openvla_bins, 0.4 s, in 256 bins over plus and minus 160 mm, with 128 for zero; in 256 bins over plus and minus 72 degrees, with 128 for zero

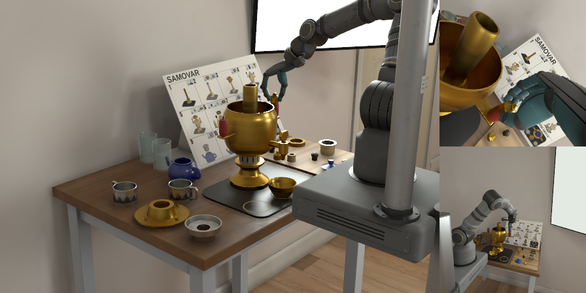R 154 -139 1803, 1 94 34, -88 -16 45, 17, tips 11 24 104, 20 52 105, 6 56 106. Base. Camera 730, -1 -94 -35

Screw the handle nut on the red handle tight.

127 128 128 129 165 142 0 130 133 126 128 127 128 128 126 127 128 128 128
